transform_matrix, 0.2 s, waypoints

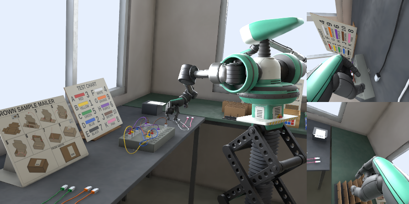R 424 -321 361, 4 14 -99, 100 -6 4, 10, tips 15 29 124, 15 64 125, 7 43 74, -10 41 66, -21 39 60. L 489 200 71, -54 54 -64, -67 -74 -6, 9, tips 15 -30 124, 15 -64 125, 7 -43 74, -10 -40 66, -21 -40 59. Base. Camera -1125 1715 635, 75 -63 -21, -64 -77 6
right matrix: 0.052 0.998 0.045 0.424 0.989 -0.057 0.139 -0.321 0.141 0.037 -0.989 0.361; gripper: 0.010; thumb: 0.015 0.029 0.124; index: 0.015 0.064 0.125; middle: 0.007 0.043 0.074; ring: -0.010 0.041 0.066; little: -0.021 0.039 0.060
left matrix: 0.508 -0.671 -0.540 0.489 -0.402 -0.739 0.541 0.200 -0.762 -0.058 -0.645 0.071; gripper: 0.009; thumb: 0.015 -0.030 0.124; index: 0.015 -0.064 0.125; middle: 0.007 -0.043 0.074; ring: -0.010 -0.040 0.066; little: -0.021 -0.040 0.059
base: 0.000 0.000 0.000

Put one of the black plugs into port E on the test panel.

right matrix: 0.048 0.998 0.044 0.424 0.989 -0.053 0.139 -0.321 0.141 0.037 -0.989 0.361; gripper: 0.009; thumb: 0.014 0.029 0.124; index: 0.015 0.065 0.125; middle: 0.006 0.043 0.074
left matrix: 0.492 -0.656 -0.572 0.486 -0.357 -0.752 0.554 0.212 -0.794 -0.068 -0.604 0.049; thumb: 0.015 -0.029 0.125; index: 0.015 -0.065 0.125
